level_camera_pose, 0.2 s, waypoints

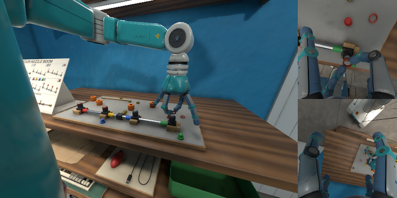R 264 -128 124, 0 100 0, -68 0 73, 126, tips 0 -73 123, 72 0 123, 0 72 123, -72 0 123. L 81 153 303, -1 100 0, 75 0 66, 15, tips 0 16 111, 87 0 116, 0 -13 111, -79 0 120. Base. Head 47 19. Camera 232, 0 33 95, 100 0 0
R566468281500600500432500573126t500500500i500500500m500500500r500500500 L520538326499600500575500566015t500500500i500500500m500500500r500500500 B500500500 E500500

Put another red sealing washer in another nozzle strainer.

L520540326499600500575500566000t500495497m500505496
